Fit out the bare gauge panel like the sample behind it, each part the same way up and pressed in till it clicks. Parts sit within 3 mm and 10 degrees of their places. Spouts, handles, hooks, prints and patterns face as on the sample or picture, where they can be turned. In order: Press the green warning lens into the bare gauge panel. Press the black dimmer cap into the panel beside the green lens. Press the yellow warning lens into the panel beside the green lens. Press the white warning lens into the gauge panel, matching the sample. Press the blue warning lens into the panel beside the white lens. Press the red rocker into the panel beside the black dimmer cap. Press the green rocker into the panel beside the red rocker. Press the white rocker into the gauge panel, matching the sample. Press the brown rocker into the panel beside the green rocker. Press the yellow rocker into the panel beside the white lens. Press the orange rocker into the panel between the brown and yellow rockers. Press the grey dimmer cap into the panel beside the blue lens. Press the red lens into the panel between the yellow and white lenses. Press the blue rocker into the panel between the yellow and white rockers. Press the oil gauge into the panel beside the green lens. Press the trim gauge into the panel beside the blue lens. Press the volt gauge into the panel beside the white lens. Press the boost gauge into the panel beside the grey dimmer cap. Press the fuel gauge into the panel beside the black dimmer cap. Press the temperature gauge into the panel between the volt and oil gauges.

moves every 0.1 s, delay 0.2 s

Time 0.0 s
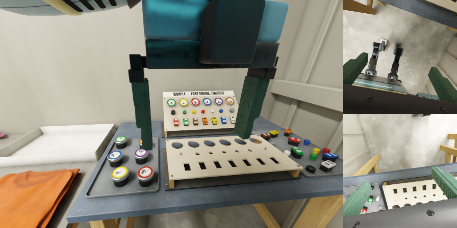C523 R583518288500600499402500482110e618491225 L503521286501600500598499519110e435497265 E490523

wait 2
R500501500 L500501500
Re502497500 Le498497501
Re503494499 Le497495501
Re503493500 Le497494502
Re504493500 Le496494502
R500501501e504491500 L500501500e496492502
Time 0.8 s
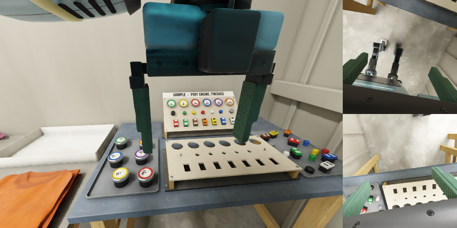C523 R583520288500600499402500482110e619492226 L503523286501600500598499519110e434498266 E490523

Re505490500 Le495491502
Re505489499 Le495490502
Re506487499 L499501500e495489502
R500501500e506486500 Le495488502
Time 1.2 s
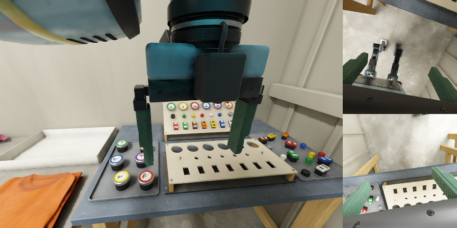C523 R583526290501600499402500482110e620494227 L503530288501600500598499519110e432500269 E490523

Re506485500 Le496487502
Re506485500 Le496487501
Re505484500 L500501500e496487501
Re505483501 L500501500499500500500e497487500
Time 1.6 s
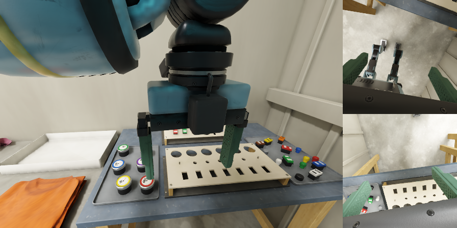C523 R582535293501600499402500482110e623497229 L502539291501600500598499519110e430504272 E490523

Re505483501 Le497486499
Re504482501 Le497486498
Re504481502 Le497486498
Re504480502 L499500500e498484496
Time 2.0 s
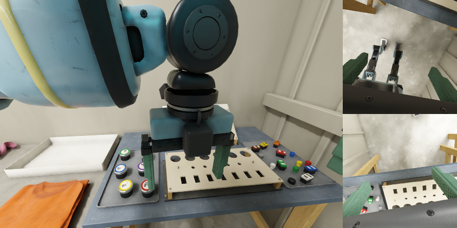C523 R582546297500600499402500482110e624500234 L502549295501600500598500519110e428508276 E490523

Re503478502 Le499483495
Re501478502 Le500485494
Re501481502 L500500500e500487493
R500500500e500485502 Le501489494
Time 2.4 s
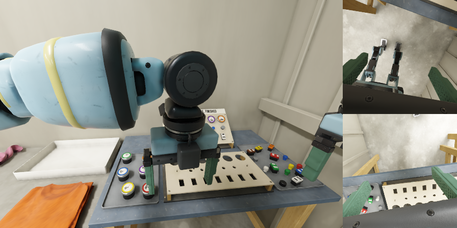C523 R580557304501600499402500482110e624503241 L500561301500600500598500519110e426513281 E490523

Re500487501 Le501490494
R500499500e499489500 L500499500e501492494
Re499491500 Le501493494
R500499499 L500499499
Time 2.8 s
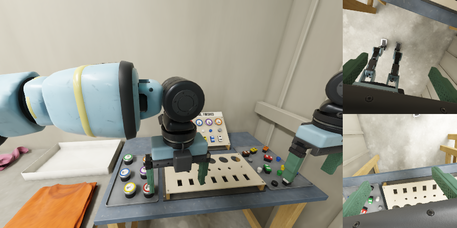C523 R579566311501600499402500482110e623504249 L499570309500600500598500519110e425516286 E490523

R500497500e500496499 Le500496497
R500499500
hold
hold
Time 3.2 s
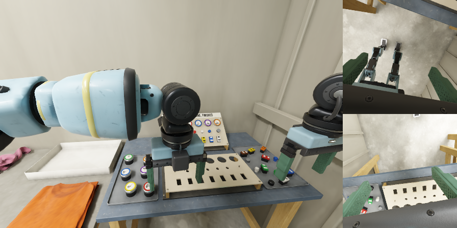C523 R578569314500600499402500482110e622504252 L498573312500600499598500519110e425518288 E490523

hold
hold
hold
B505497499
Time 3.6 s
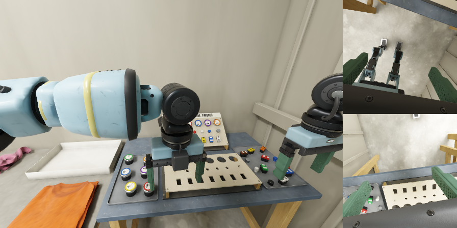C523 R578569314500600499402500482110e622504252 L498572312500600500598500519110e425517287 E490523

B514493498
B525488497
L501501505500500500500 B534484496
B542480494
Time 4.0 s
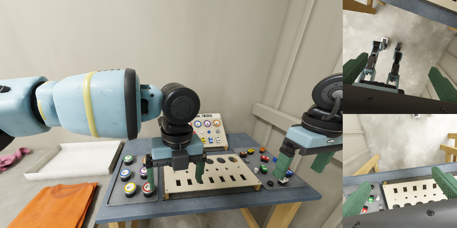C522 R578568315500600500402500482110e623504254 L498572312501600500598499519110e425517289 E490523

L501500502 B549476493
B554473492
B557472492
B558471492
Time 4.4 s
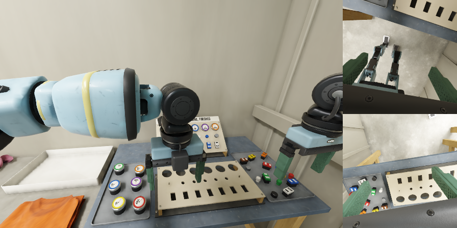C523 R578569314501600499402500482110e623504253 L498572312501600500598499519110e425517288 E490523

B558471492
B556472492
B553474493
B548477494
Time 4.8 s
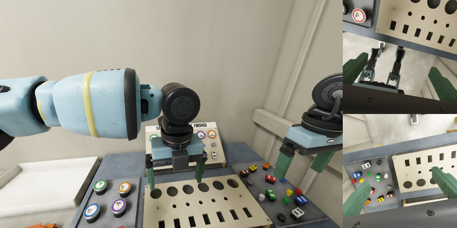C523 R578569314500600499402500482110e623504252 L498572312501600500598499519110e425517287 E490523

B541481494
B532484495
B523488497
B514493498
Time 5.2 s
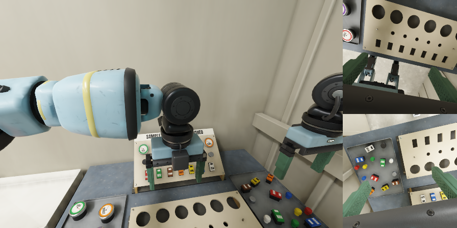C523 R578569314500600499402500482110e622504251 L498572312500600500598500519110e425517286 E490523

hold
hold
hold
hold
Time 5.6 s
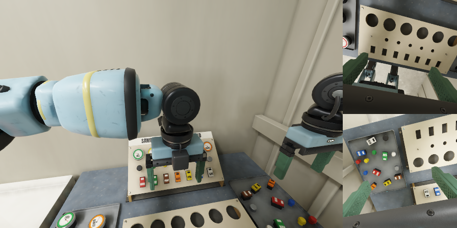C523 R578569314500600499402500482110e622504252 L498572312500600500598500519110e425517287 E490523

hold
hold
hold
hold
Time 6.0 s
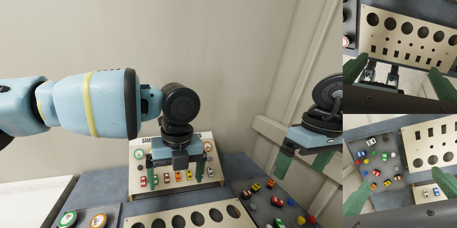C523 R578569314500600499402500482110e622504252 L498572312501600500598499519110e425517287 E490523

hold
hold
E500504
E499524
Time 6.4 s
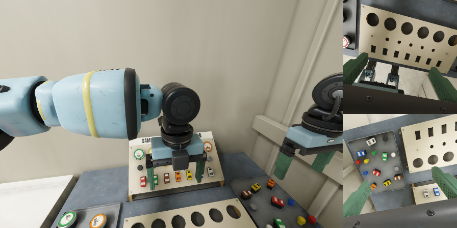C523 R578569314500600499402500482110e623504252 L499572312501600500598499519110e425517288 E490523

E497552
E496574
E495576
E497556
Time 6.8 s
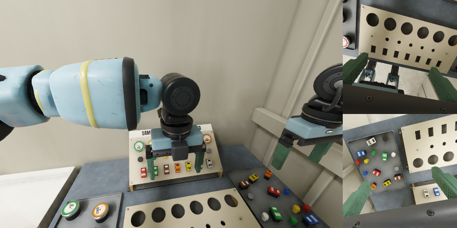C528 R578567315500600499402500482110e622502253 L498570313501600500598499519110e425515287 E489528

hold
hold
hold
hold
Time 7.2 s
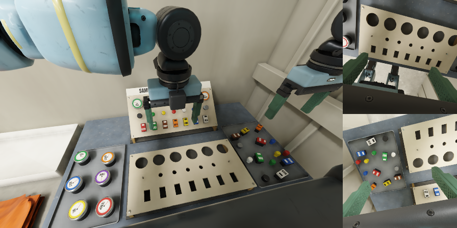C543 R577561318500600499402500480110e622497257 L497565315501600500598499521110e424510288 E489543

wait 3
L499500500
L496500499
L491500498499502499500
L486500497498503498500e483508501
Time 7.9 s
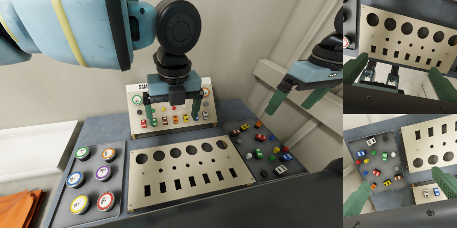C544 R577561318500600499402500480110e622496257 L496565315501600500598499521110e424510289 E489544

L481501496498503498500e477512501
L476502495498503498500e472513499
L471502494498504497500e468515497
L467502492498505497500e463518495
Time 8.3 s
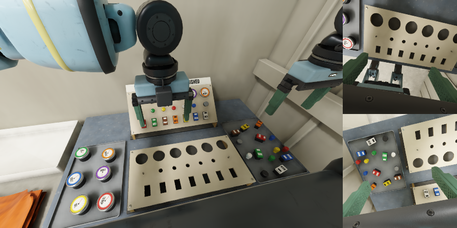C544 R577561318500600499402500480110e622496257 L490565313503600498599497517110e417512289 E489544

L463504490498505497500e461521492
L460506489498505497500e459523489
L458506488499505497500e459524485
L456509486500504498500e459527482
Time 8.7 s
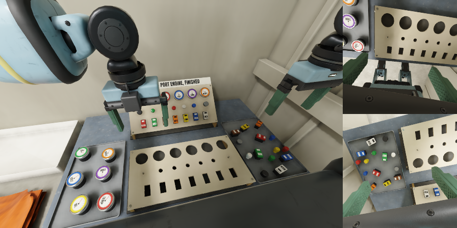C544 R577561318500600499402500480110e622497257 L474567310508600495599493510110e401521286 E489544

L455509484501504499500e460524477
L456511481501504500500e461523473
L457512480501503501500e464523471
L458511479501502501500e467521468
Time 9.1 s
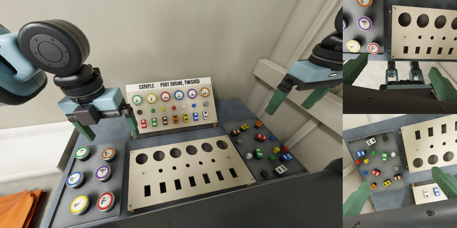C544 R577561318500600499402500480110e622496257 L455571303510599495599490503110e382531278 E489544

L461512479502502502500e471520467
L464511478502502503500e476516468
L468510478501502504500e479513469
L472510480501501504500e483511472
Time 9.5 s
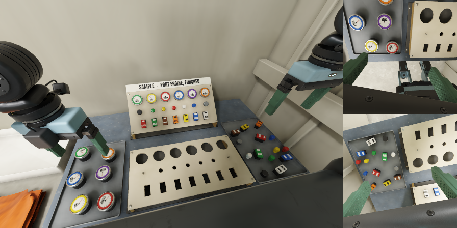C544 R577561319500600499402500480110e622497257 L437576294508600498600492499110e367541264 E489544

L476507483501500503500e486508474
L480507484500500503500e489507478
L486504487501501503500e493504483
L491503492
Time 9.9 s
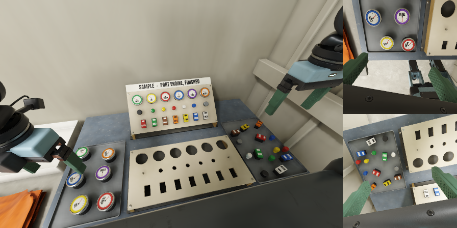C544 R577561318500600499402500480110e622496257 L425580285503600499600497498110e359546250 E489544

L495502496500500501500
hold
hold
L500500500
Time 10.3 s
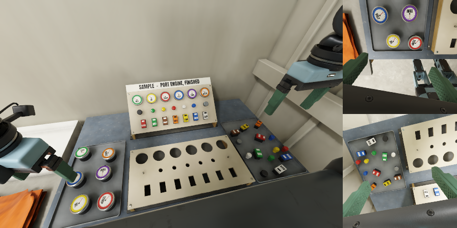C544 R577561319500600499402500480110e622496258 L421581282500600500600500498110e357547245 E489544

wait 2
R501500501500501500500
R504499502501504501500
R508498504502508502500
R512497506502511502500e508510495
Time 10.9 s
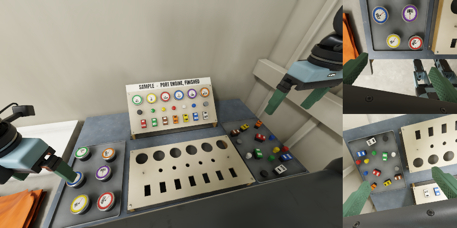C544 R577561319500600499402500482110e622496258 L421581282500600500600500498110e357547245 E489544

R517497508502514503500e511514495
R520498510503518504500e513516493
R524498511503521505500e514518492
R527500512502524506500e514522493
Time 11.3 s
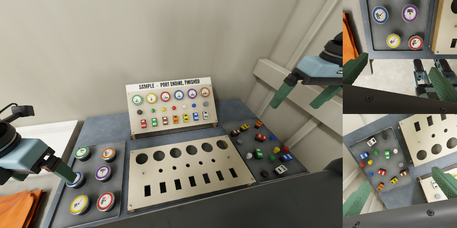C544 R583560322496600503400496501110e625500255 L421581282500600500600500498110e357548245 E489544

R529502513502527507500e514525493 L500500500
R530505512501529508500e515528494
R531508513500530509500e515530496
R530512514498532510500e513533500
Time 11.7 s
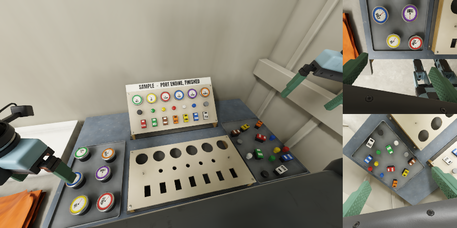C544 R595560327489599510409486538110e632509251 L421581282500600500600500498110e357547244 E489544

R528517514496533510500e511535504
R525521515495532510500e509536507
R522522517494532510500e507537509
R517527518492532509500e504537515
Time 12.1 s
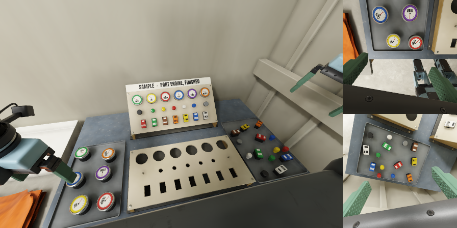C544 R608566333479597514440476577110e637524252 L421581282500600500600500498110e356547245 E489544

R511528520490531508500e500534521
R505528522489530508500e497531524 Le500501501
R499529524488529507500e494528528
R496521526489528504500e491522529
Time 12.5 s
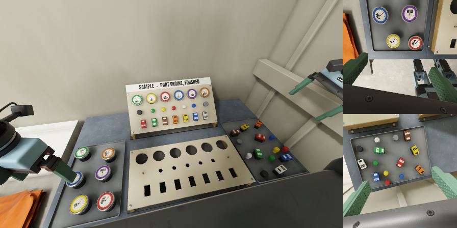C544 R615578341472595513486483598110e639540258 L421581282500600500600500498110e357547244 E489544

R491523525488526502500e488519532
R488519526488525500500e486513532
R486512526489524499500e484508533
R485509526490523497500e482505533
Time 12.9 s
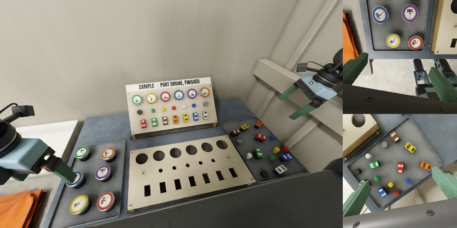C544 R612588353470595507528501596110e635551272 L421581282500600500600500498110e356548245 E489544

R485504525491522495500e481500531
R486499523492521494500e481495528
R487496521494519493500e481493527
R488492520495518492500e481491524
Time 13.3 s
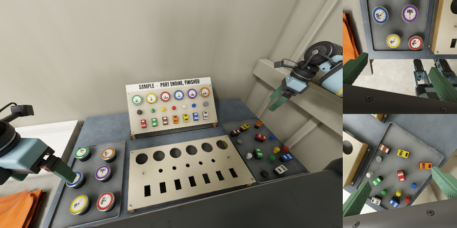C544 R605591364477597502559513580110e627553286 L421581282500600500600500498110e357547245 E489544

R490490518496517492500e482489521
R492488516498515492500e483488518
R494487514499513493500e485488514
R495488511500512494500e488489511
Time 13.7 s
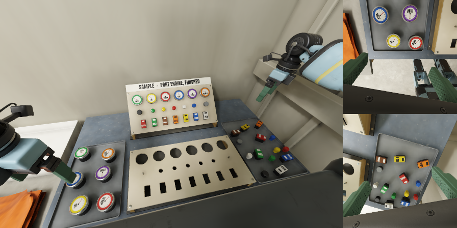C544 R601587372489599499580510560110e619549297 L421581282500600500600500498110e357547245 E489544

R496491509500510494500e490491509
R497490507500508496500
R498493505500505497500
R499496503500503498500
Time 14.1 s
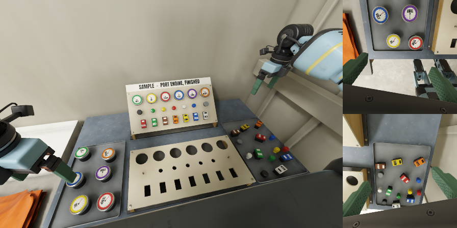C544 R598582377498600500589502545110e613544303 L421581282500600500600500498110e357547245 E489544

hold
R500500500
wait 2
R502504490500499500460
R504509479500499500460
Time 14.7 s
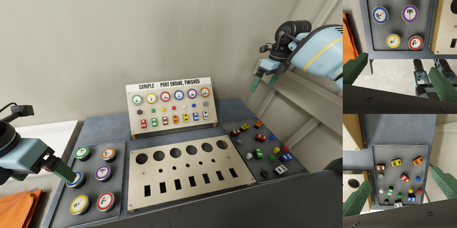C544 R598581378500600500591500541110e611542304 L421581282500600500600500498110e357547245 E489544

R508514469501500500460
R509517461501500500460
R509520457500499501460
R509522456499499501468
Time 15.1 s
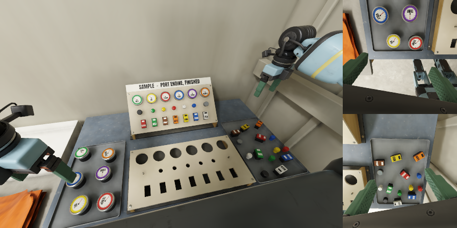C544 R600584370500600500591499542080e619545297 L421581282500600500600500498110e357547245 E489544

R509524456
R509525457
R509527458
R509529460500499500500
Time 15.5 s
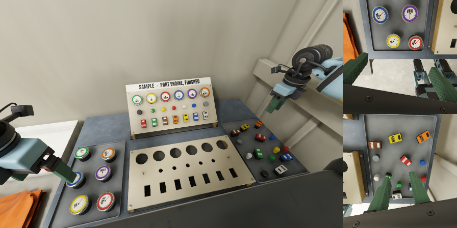C544 R604594351500600500590500543033e632548279 L421581282500600500600500498110e357547245 E489544

R508532463
R508536465
R506539471
R505540477500499500500
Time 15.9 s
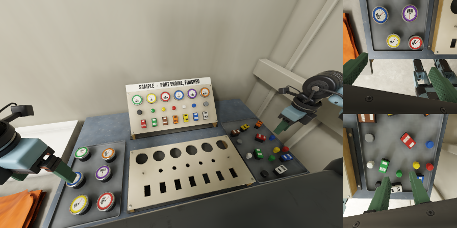C544 R608607333501600501590499544033e638547263 L421581282500600500600500498110e357547245 E489544

R504536485
R502529493
R500520498
R500512499
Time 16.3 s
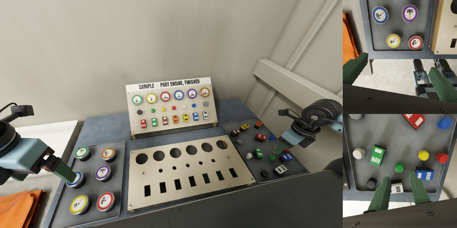C544 R610624323501600501590499544033e640546256 L421581282500600500600500498110e357547245 E489544

R500506500
hold
R500500500
hold
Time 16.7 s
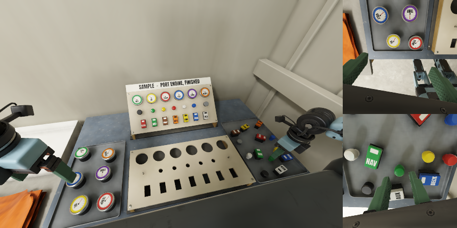C544 R610630322500600501590499544033e640547257 L421581282500600500600500498110e357547245 E489544

R500500500
R500505501
R500510501
R500514501
R500515500
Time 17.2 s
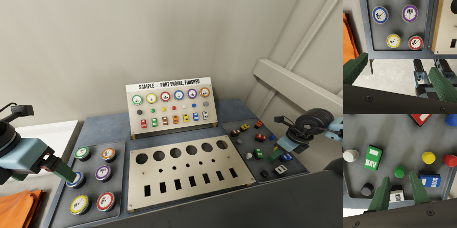C544 R610631322500600501590499544033e640547257 L421581282500600500600500498110e357547245 E489544

R499513500
R500509500
R500504500
R500501500
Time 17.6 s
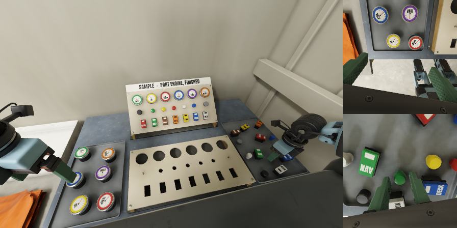C544 R610637322500600501590499544033e639549259 L421581282500600500600500498110e357547245 E489544

R500500500500500500475
hold
hold
hold
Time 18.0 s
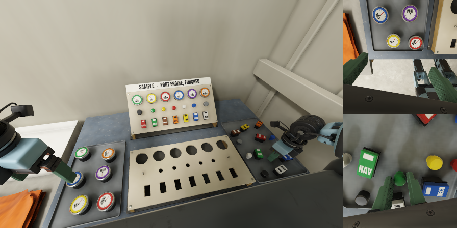C544 R610638322500600500590499544021e639549260 L421581282500600500600500498110e357547245 E489544

R500498500
R500488500
R499477500
R495465499
R487458498e503497491
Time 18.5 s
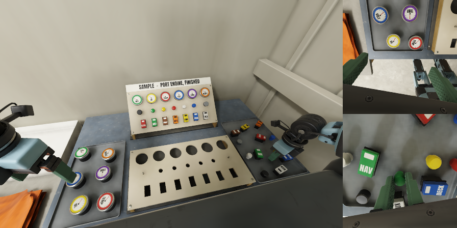C544 R610636322500600501590499544020e639548259 L421581282500600500600500498110e357547245 E489544

R471465496
R456479493
R448490493
R446497493499500501500
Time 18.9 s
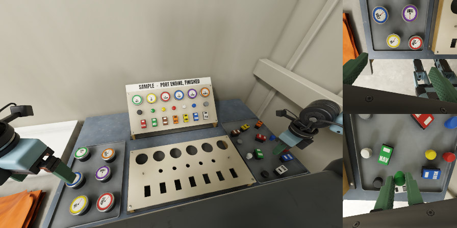C544 R603620321500600501590499544020e640547256 L421581281500600500600500498110e357547245 E489544

R445500492
R445500492500500501500e486509536
R445500496e482507541
R445500499
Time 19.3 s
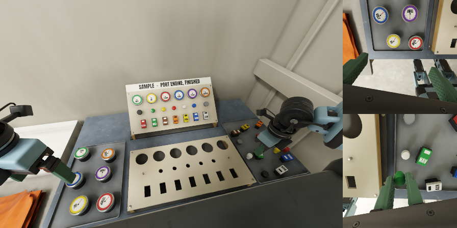C544 R580617317500600500590500544020e637550267 L421580281500600500600500498110e357547245 E489544

R445501499
R445500498
R446500494
R447500489e461508540
